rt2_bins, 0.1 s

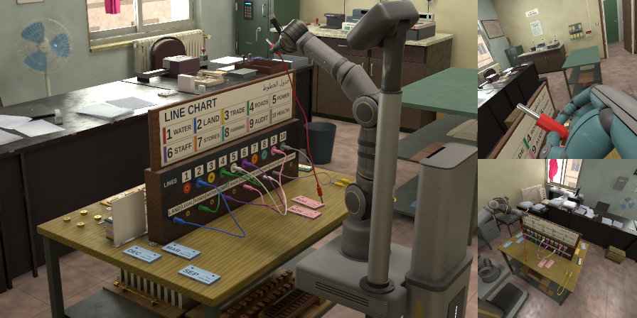R 469 -122 604, 86 -9 -50, -10 -99 -1, 2, tips 15 29 89, 15 49 91, 6 38 53. Base. Camera -700 1530 942, 59 -74 -32, -78 -62 -1

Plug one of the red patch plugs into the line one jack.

0 132 128 125 128 128 128 255 128 128 128 128 128 128 128 128 128 128 128 128
